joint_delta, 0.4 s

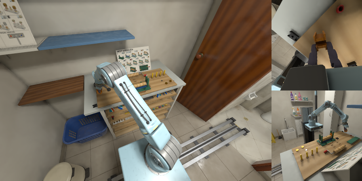R joints -23 50 -4 76 5 51 -66, 664 263 947, 13 22 -97, 87 -48 0, 24. Torso joints 554. Base. Camera 16 157 1543, 65 -25 -72, -35 -94 0

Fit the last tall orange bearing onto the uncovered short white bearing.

R544420454585532493524476 T499 B500500500
